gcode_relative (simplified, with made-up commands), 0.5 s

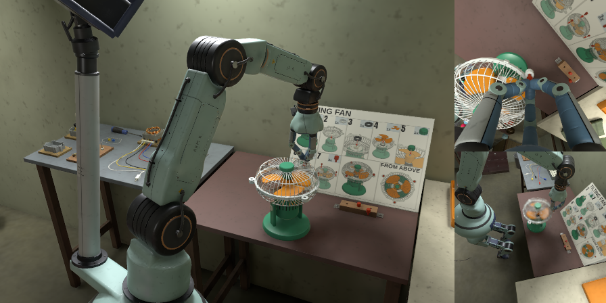R 488 -56 200, 0 0 -100, 46 -89 0, 0, tips 0 -7 145, 6 3 145, -6 3 145. Base. Camera -506 -633 797, 66 60 -45, 65 -76 -5

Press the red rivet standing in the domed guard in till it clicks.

G91 G1 X0.3 Y0.7 Z7.0 A0.0 B0.0 C0.0 S21.0
M100 (thumb) 0.0 -4.9 1.8
M100 (index) 6.2 3.6 3.6
M100 (middle) -6.6 3.3 3.0
